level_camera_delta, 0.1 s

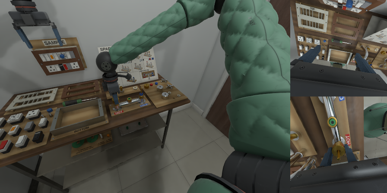R -161 376 443, 0 100 0, 41 0 -91, 37. L -470 119 545, 0 100 0, 92 0 39, 110. Base. Head -23 38. Camera 1295, 0 62 78, 100 0 0

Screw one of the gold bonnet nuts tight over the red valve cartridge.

R500499500500500500510 L500500500 B500500500
